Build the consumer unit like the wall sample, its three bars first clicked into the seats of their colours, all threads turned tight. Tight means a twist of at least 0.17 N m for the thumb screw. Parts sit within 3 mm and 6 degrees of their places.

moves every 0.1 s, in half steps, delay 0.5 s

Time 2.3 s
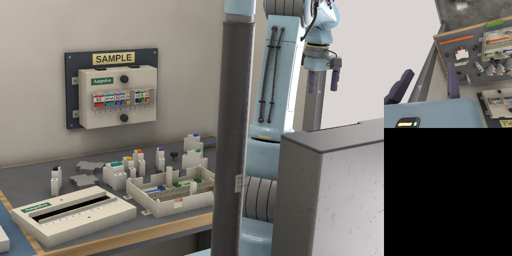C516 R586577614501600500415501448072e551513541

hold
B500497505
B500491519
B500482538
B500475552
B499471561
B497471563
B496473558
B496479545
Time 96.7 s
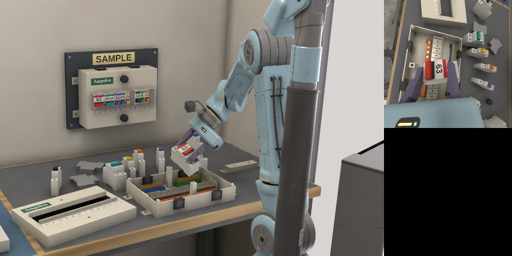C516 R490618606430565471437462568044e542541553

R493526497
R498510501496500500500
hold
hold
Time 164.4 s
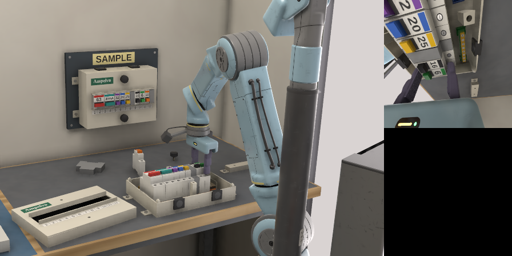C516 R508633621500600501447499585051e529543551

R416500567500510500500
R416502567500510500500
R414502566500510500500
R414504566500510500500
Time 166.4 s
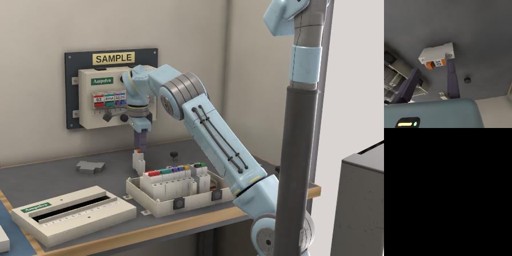C516 R463635657501600502465499594056e496576582

R502500499
hold
hold
hold
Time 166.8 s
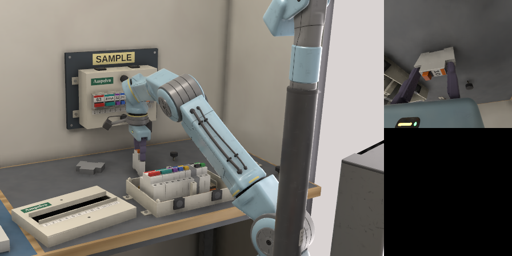C516 R463640656501600502465499594048e496576582

R502500499500500500490
hold
R500500500
hold
R500496500
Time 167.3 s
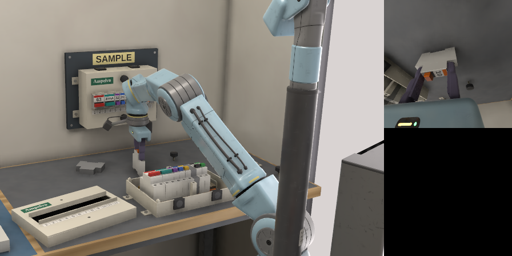C516 R463640656501600502465499594044e496576582

R500488500
R503472498500498500500
R510454494
R518432487498496501500
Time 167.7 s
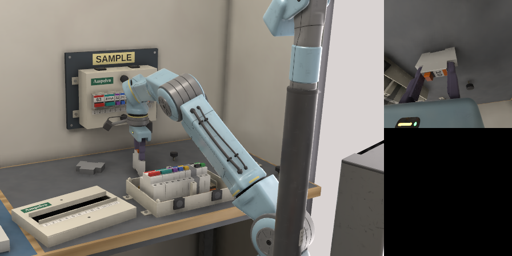C516 R463640656501600502465499594044e496576582

R524416481498494501500
R532410476500494500500
R542410470500492500500
R551420465500492500500
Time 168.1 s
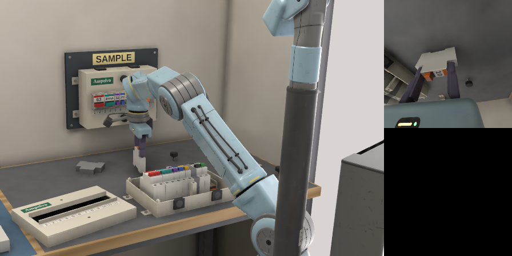C516 R464634655501600502464499593044e497574581

R561430461500494500500
R570444453500494500500
R579460450499494498500
R584478445499494498500
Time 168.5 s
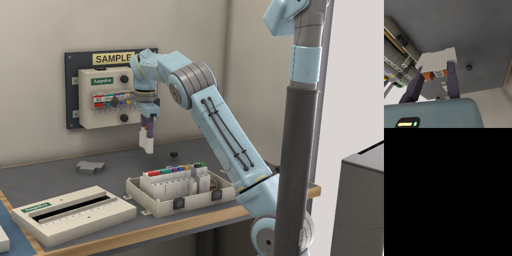C516 R471615650501600502459499591044e504564575

R585494444500494500500
R585508444500492500500
R583522448499492498500
R573542454499494498500
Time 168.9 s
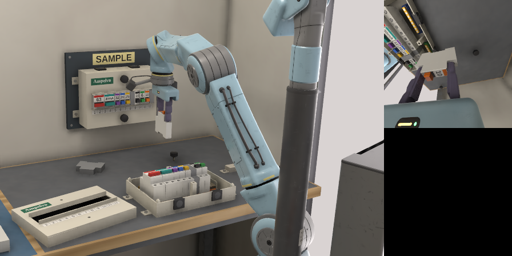C516 R486603640500600502455499589044e516552564

R557564463498494501500
R538582477
R518588491499498498500
R503576498
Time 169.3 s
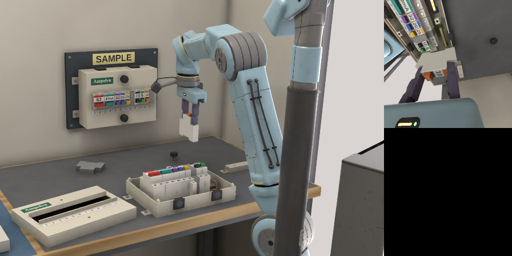C516 R502604630500600502451498587044e528544554

R500560500
R500536500
R500514500
hold
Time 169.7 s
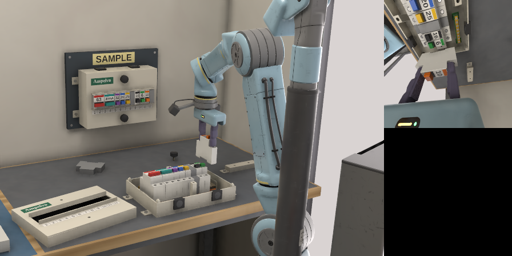C516 R513621623500600501447499585044e535541549

hold
R495506496
R493516492
R495520496
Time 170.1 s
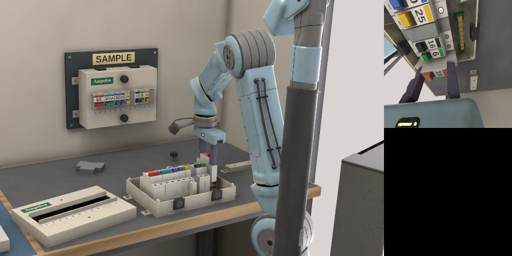C516 R513630623501600501447499585044e532543552

R499520498
R500516500498500501500
R500514500
R500514500
R499516498
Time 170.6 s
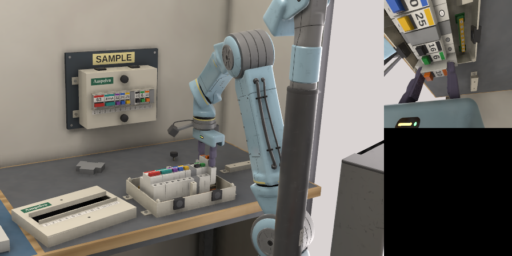C516 R512632622501600501447499585044e531543552

R497520499
R498526501
R498528501
R498526501
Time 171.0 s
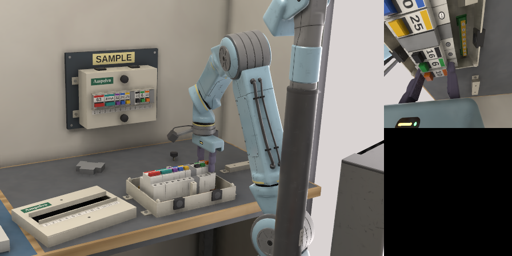C516 R512635622500600501447500585044e530544553

R497514499
R497504499
R497498499
R498496501
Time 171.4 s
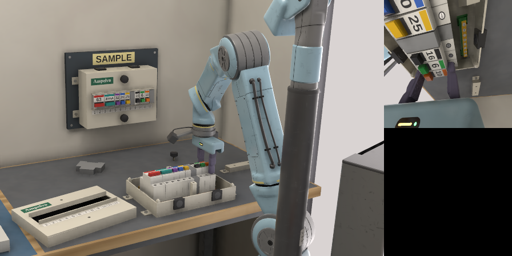C516 R512636622501600501447500585044e529544554

hold
hold
hold
R497494499
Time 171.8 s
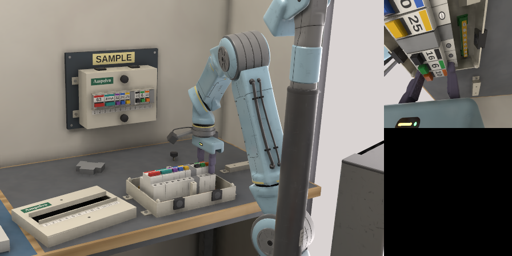C516 R512636622501600501447500585044e530544554

hold
hold
hold
hold
R497494502501500502510
R497494502501500502507
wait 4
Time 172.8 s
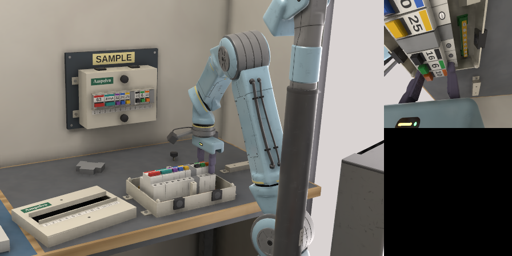C516 R512636622501600501447500585044e530544554

R500470500
R494442501500498500505
R465450507506490499500
R429476517511482498500
R406492522512476497500
R401496522514474496500e442520509
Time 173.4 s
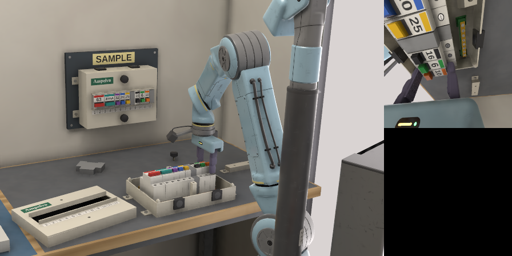C516 R512635622500600501447499585051e531543553

R397498522514474496500
R398500524514474496500
R399500526515474493500
R396502525515474493500
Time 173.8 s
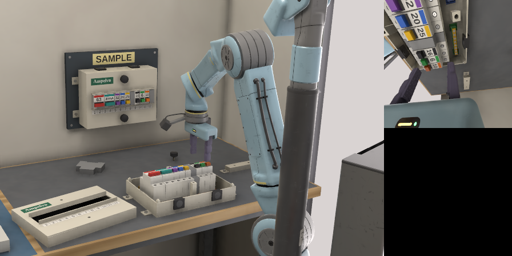C516 R502626625501600506439496579056e527544552

R398502524513474494500
R398500524513474494500
R400500523514476492500
R399500526515476491500
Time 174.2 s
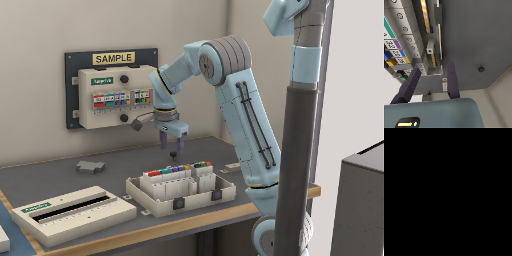C516 R480625630502599517425491565056e514550554

R399504526514476492500
R400510523514476492500
R402520524513476490500
R408532525514476489500
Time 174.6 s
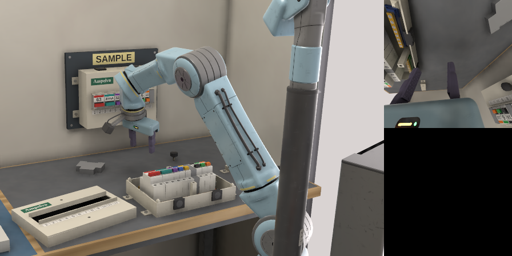C516 R457625636504596527413490548056e501558558

R426550524514478489500
R445562514511480491500
R470560509508484493500
R489546504507490496500
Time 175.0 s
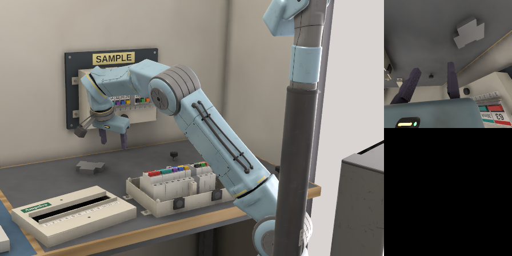C516 R438626641505593536406492533056e490569562

R498526501
hold
hold
hold
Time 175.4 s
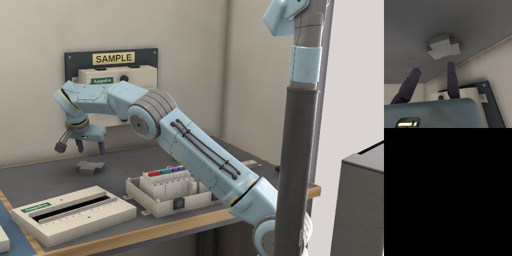C516 R421638645506589546401499515056e477586567

R498514501
R496530500
R496534500
R500526500
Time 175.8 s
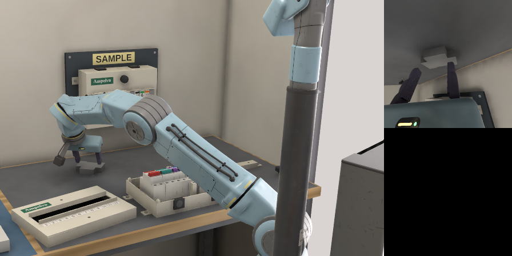C516 R420642645506588548401500512056e477587566

R500518500
R500516500500500500482
R502510499
R504502500
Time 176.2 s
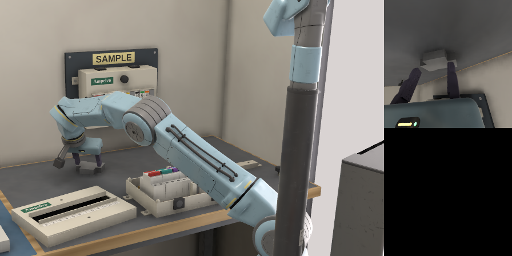C516 R419646646506588548401500512056e475589567

hold
hold
hold
R500500500500500500491
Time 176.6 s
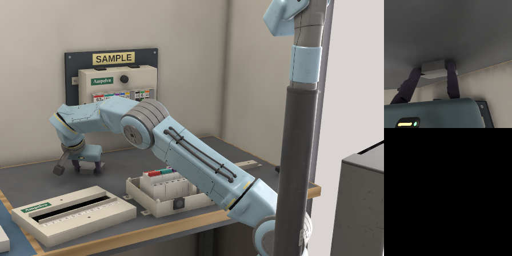C516 R419650646506588548401500512053e475589566

hold
hold
R500492500
R502480499
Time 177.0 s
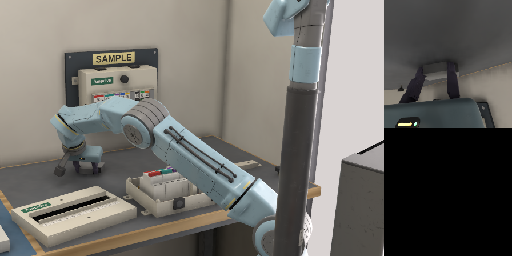C516 R420650646506588548401500512044e475589566

R510460497495502508500
R517440494488506519500
R530414491481512530500
R538396489477516535500
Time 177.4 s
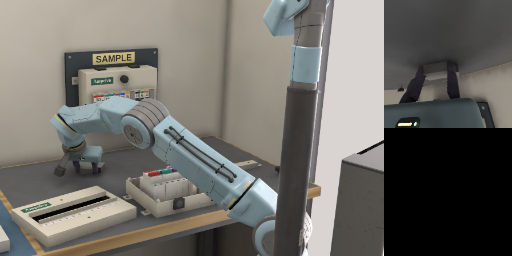C516 R420650646506588548401500512044e475589566

R549388484472516535500
R560390483468516536500
R571400483467516534500
R582412481467516534500
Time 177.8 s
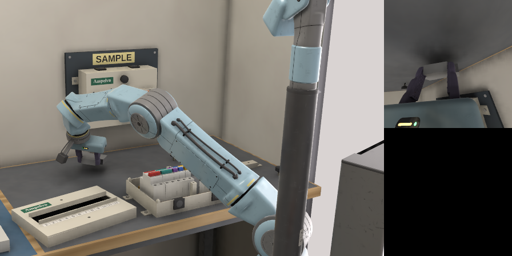C516 R424637644496591541402488517044e483578567

R595430480463516532500
R609448479462516530500
R618472478461516528500
R621488476460514526500
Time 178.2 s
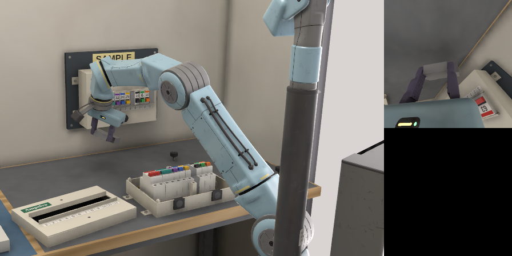C516 R434617641477594525410470532044e497565568

R624496477458514523500
R625498479457512521500
R624498477455510522500
R627502477454510521500
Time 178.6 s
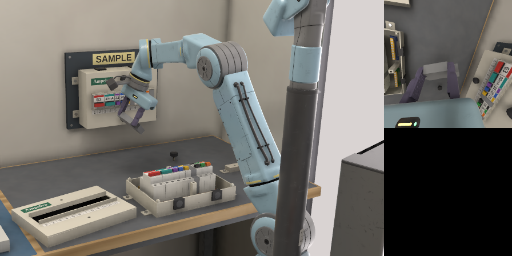C516 R459603636454589502426461554044e524549565

R625510479453510519500
R617526481452508517500
R603552485453506514500
R577572489456504512500
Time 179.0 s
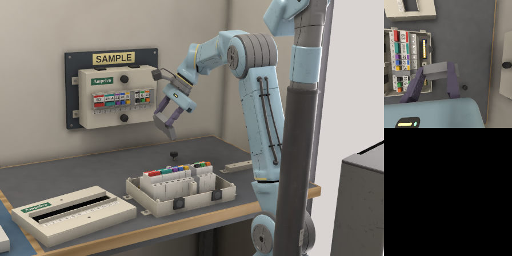C516 R482602631441579483437467570044e535545563

R543586493467502508500
R518592499481500504500
R503576501
R503556501
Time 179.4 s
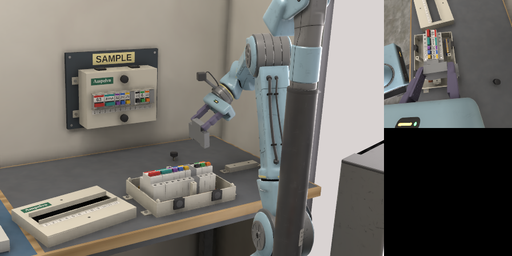C516 R508605626428560464446485583044e546545567

R502530499
hold
hold
hold
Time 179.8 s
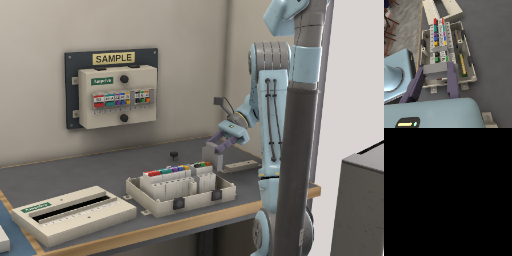C516 R516623625425548454448499585044e549551580

R498508497
R493516492497500499500
R494520494
R499520498
R503516501
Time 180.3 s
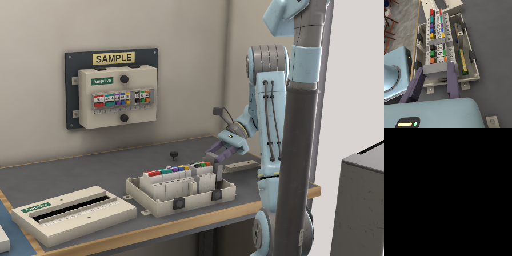C516 R516629625425548454448499585044e548554584

R500514500
R500514500
R500514500
R500516500
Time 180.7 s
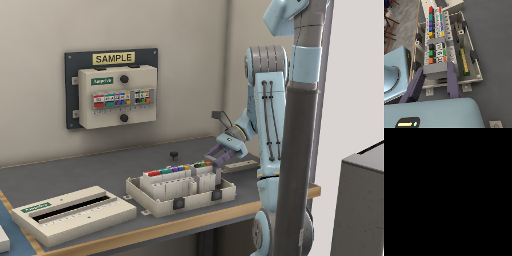C516 R515632624425548454448500585044e547555586

R500520500
hold
hold
R500510500
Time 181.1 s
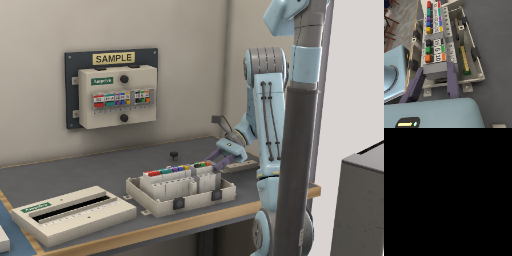C516 R515635624425547454448500585044e547556587

R500502500
R501500502
R501498502
hold
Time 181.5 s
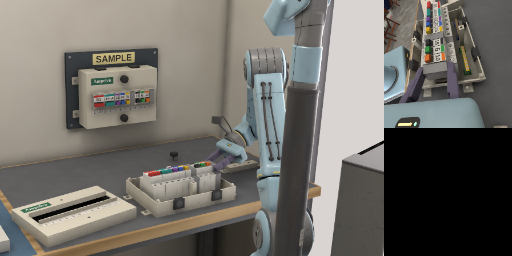C516 R515635624425546453448501585044e547556588

hold
hold
hold
R501496502
hold
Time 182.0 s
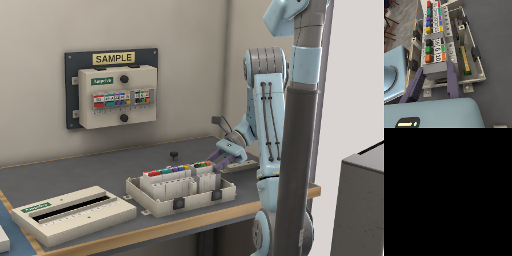C516 R515635623425547454448500585044e547556587

hold
hold
R500496504502500499510
R499496505502500499507
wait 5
R500474500
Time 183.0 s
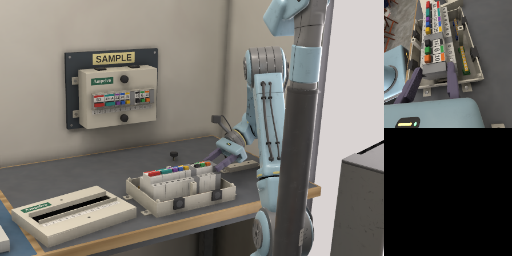C516 R515634624425548454448500585051e547556587

R499450498500500500513
R488440491502500496500
R471448483505498492500
R443466464512498486500
R422488451518498480500
R410500444519496477500
R409504443519496477500
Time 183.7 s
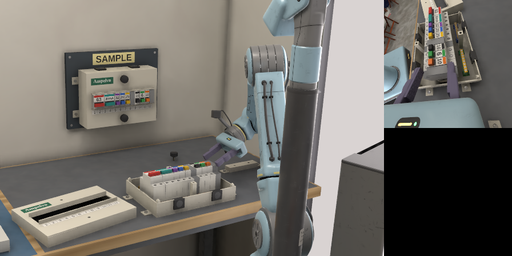C516 R515627624425548455448499585058e547552581

R410504444519496477500
R411504446519496477500
R410504444521496476500
R413504445521496476500
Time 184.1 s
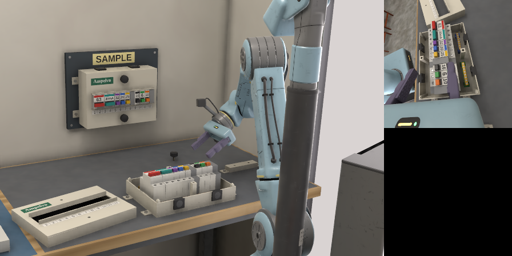C516 R501621616433561459446498584064e541546566

R411502446519496477500
R410502447518496475500
R410504444518496475500
R410504444518496475500
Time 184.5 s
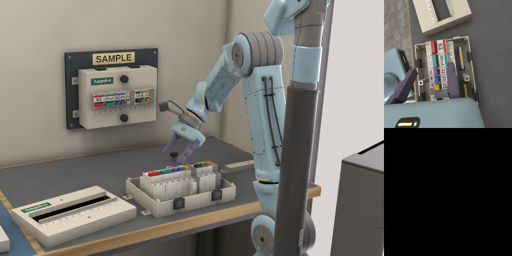C516 R484622605444575466443496582064e537543557

R413504445518496475500
R413506445518494475500
R412514448518494475500
R416524450516496476500
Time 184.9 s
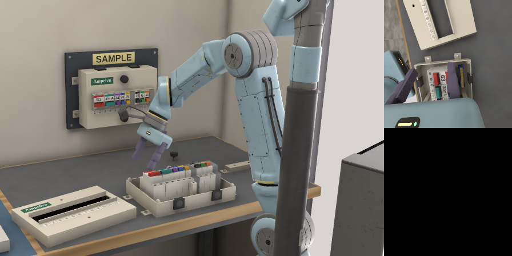C516 R462623593462590477439495579064e529543548

R427540456516496476500
R443554467515496479500
R466556483510496485500
R489546493505498490500
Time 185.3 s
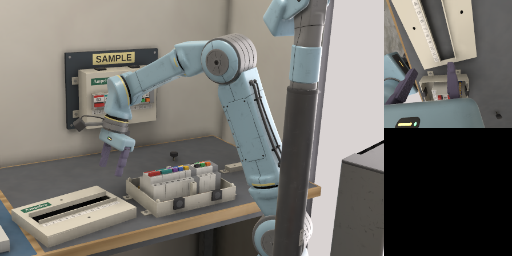C516 R445624582478597487436496577064e519545545

R499526498
hold
hold
hold
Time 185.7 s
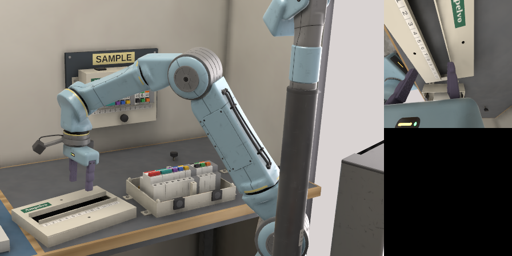C516 R427633572497600499433498574064e498556541

R497518502
R495534503501498502500
R496534500
R500520500501500502482
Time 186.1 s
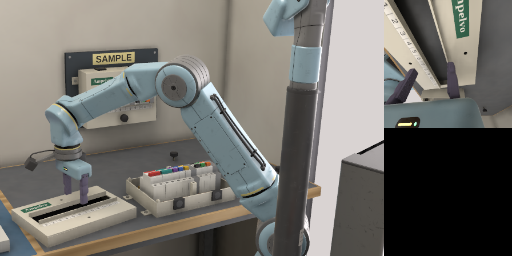C516 R427638572500600501432500574064e496557541

R502510499
R503504498
hold
hold
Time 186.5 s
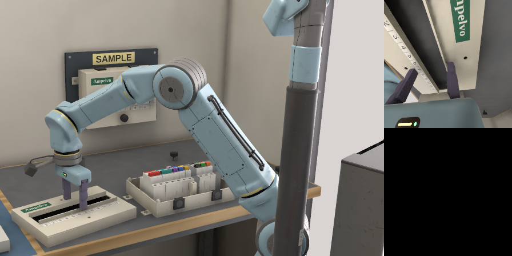C516 R426643572500600501432499573064e494559541

hold
hold
R499492498500500500490
R499480498
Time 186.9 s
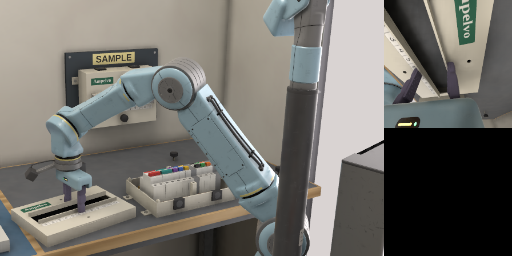C516 R426645572499600502432498573053e494559541

R502460499
R505440501
R514420508499504498500
R528410516499506498500
R547414528500506500500
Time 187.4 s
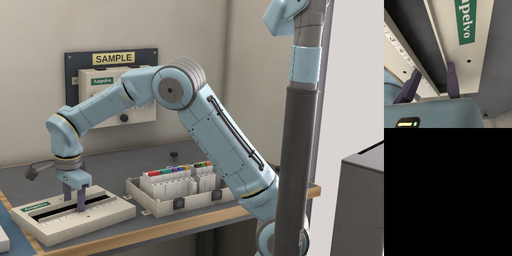C516 R426643572499600502432498573052e495558541

R563428539500506500500
R575448546500506500500
R582466551500506500500
R587480555500506500500
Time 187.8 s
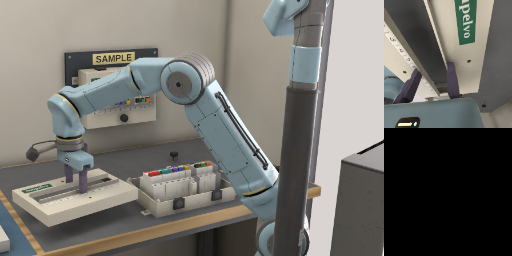C516 R430627573500600501434499575052e501554540

R587492555499506498500
R590498556499508498500
R590500556500508500500
R590500556500506500500
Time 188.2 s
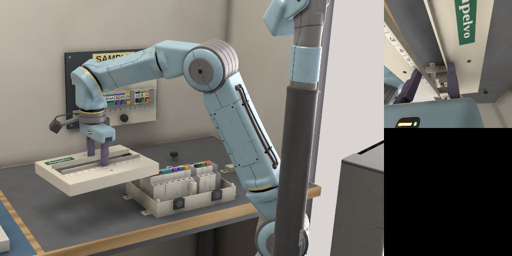C516 R445615583499600502437498578052e515547541

R590502556499506498500
R587506555500506500500
R587514555502508499500
R577530550
